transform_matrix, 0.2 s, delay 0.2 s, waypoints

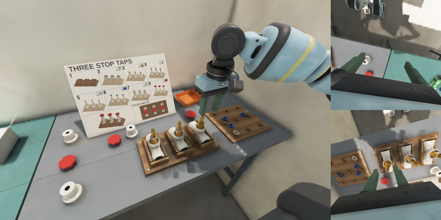R 486 -298 972, 0 0 -100, 0 100 0, 42. L 349 260 995, 0 0 -100, 0 100 0, 110. Base. Camera 218 -33 1246, 73 -29 -62, -37 -93 0
right matrix: -1.000 -0.001 0.003 0.486 -0.001 1.000 -0.001 -0.298 -0.003 -0.001 -1.000 0.972; gripper: 0.042
left matrix: -1.000 0.000 0.000 0.349 0.000 1.000 -0.001 0.260 0.000 -0.001 -1.000 0.995; gripper: 0.110
base: 0.000 0.000 0.000

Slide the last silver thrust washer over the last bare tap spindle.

right matrix: -1.000 -0.011 0.002 0.477 -0.011 1.000 0.003 -0.344 -0.002 0.003 -1.000 0.952
left matrix: -1.000 0.001 0.001 0.349 0.001 1.000 0.000 0.260 -0.001 0.000 -1.000 0.995
